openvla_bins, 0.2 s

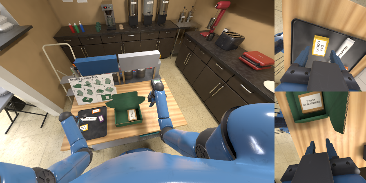R 119 109 839, -17 62 76, -18 -78 60, 38. L -503 316 821, 0 61 79, -31 -75 58, 72. Base. Camera 896, 0 -61 -79

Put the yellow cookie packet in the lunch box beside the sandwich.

128 128 128 128 128 128 103 129 137 139 128 128 128 194 128 128 128
